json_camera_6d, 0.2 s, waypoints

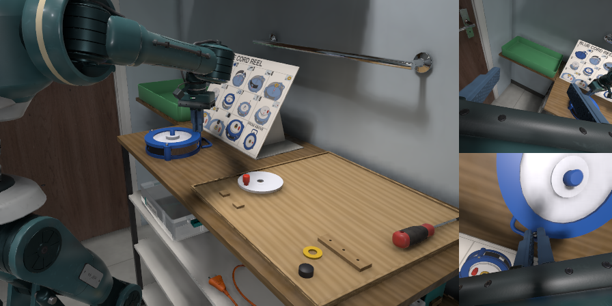R -104 -82 1268, 1 92 39, -93 -13 34, 8. L -593 -429 1172, 58 8 81, 78 25 -58, 110. Base. Camera 459, 0 -93 -38
{"right": {"position": [-0.104, -0.082, 1.268], "rotation": [-0.362, 0.370, -0.856, -0.932, -0.132, 0.337], "gripper": 0.008}, "left": {"position": [-0.593, -0.429, 1.172], "rotation": [0.244, -0.966, -0.084, 0.779, 0.247, -0.577], "gripper": 0.110}, "base": [0.000, 0.000, 0.000]}

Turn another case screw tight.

{"right": {"position": [-0.104, -0.082, 1.268], "rotation": [-0.767, 0.259, -0.587, -0.642, -0.294, 0.708], "gripper": 0.000}, "left": {"position": [-0.593, -0.429, 1.172], "rotation": [0.244, -0.966, -0.084, 0.778, 0.247, -0.577], "gripper": 0.110}, "base": [0.000, 0.000, 0.000]}
